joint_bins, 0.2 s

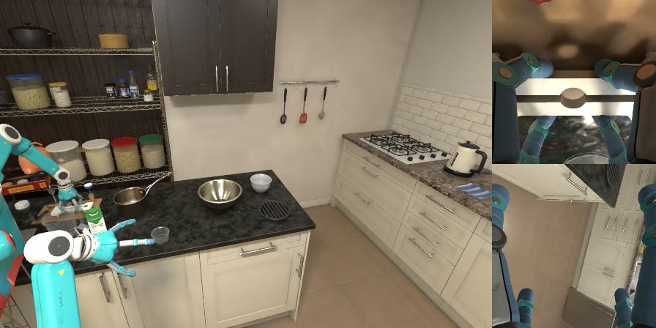R joints 45 23 -17 133 35 -106 84, 461 -119 343, 69 38 -61, 70 -55 45, 126, tips 0 -73 123, 72 0 123, 0 72 123, -72 0 123. L joints 9 109 -72 95 -58 30 8, 168 673 41, 1 -1 -100, 83 55 0, 52, tips 0 33 122, 33 0 122, 0 -33 122, -33 0 123. Torso joints 600. Base. Camera 509 -753 886, 40 80 -44, 90 -44 1

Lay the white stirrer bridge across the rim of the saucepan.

128 128 128 128 128 128 128 255 128 128 128 128 128 128 128 128 128 128 128 128 130 135 131 135 123 133 131 76 128 128 128 128 128 128 128 128 128 128 128 128 128 128 128 128
